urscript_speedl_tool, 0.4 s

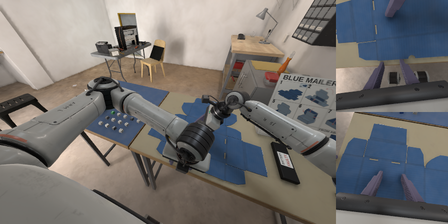R 125 454 365, -44 88 19, 38 0 92, 60. L 45 453 192, -5 97 23, 94 12 -33, 50. Base. Camera 473, 0 67 74, 100 0 0

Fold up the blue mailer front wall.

speedl(in_tool([-0.014, -0.001, 0.022, 0.00, 0.00, 0.00]), a=5) # right
rq_move(135) # right
speedl(in_tool([-0.015, -0.012, 0.008, -0.33, -0.46, 0.28]), a=5) # left
rq_move(155) # left
set_base([0.000, 0.000, 0.000])
